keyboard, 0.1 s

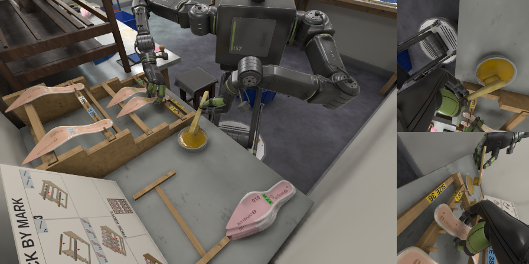R -197 522 658, -33 86 -39, 72 -4 -69, 39, tips 14 20 124, 21 74 126, 3 75 126, -10 40 66, -22 39 60. L 13 476 539, -89 42 17, -45 -86 -23, 3, tips 12 -39 123, 21 -56 127, 4 -58 126, -12 -57 121, -28 -65 110. Base. Camera 1387, -1 75 67, 100 1 0

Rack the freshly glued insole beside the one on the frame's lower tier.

R> x15 L> x3
